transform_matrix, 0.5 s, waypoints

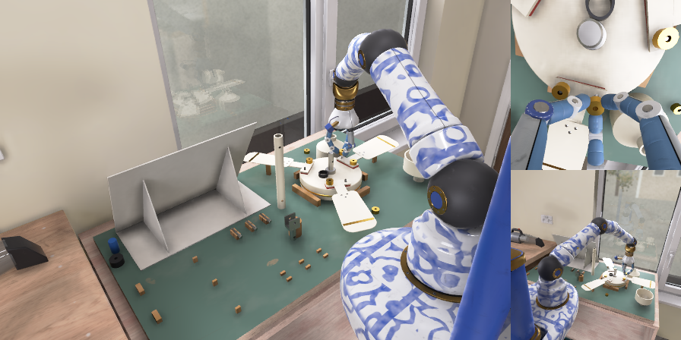R 582 -283 117, 0 0 -100, 97 -26 0, 16, tips 0 -16 145, 13 8 145, -14 8 145. Base. Camera -174 554 733, 72 -47 -52, -58 -81 -8
matrix: 0.256 0.967 0.001 0.582 0.967 -0.256 0.001 -0.283 0.002 0.001 -1.000 0.117; gripper: 0.016; thumb: 0.000 -0.016 0.145; index: 0.013 0.008 0.145; middle: -0.014 0.008 0.145
base: 0.000 0.000 0.000

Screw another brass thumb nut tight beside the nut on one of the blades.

matrix: 0.257 0.966 0.002 0.582 0.966 -0.257 0.001 -0.283 0.002 0.002 -1.000 0.112; gripper: 0.001; thumb: 0.000 -0.009 0.142; index: 0.003 0.002 0.140; middle: -0.002 0.001 0.139
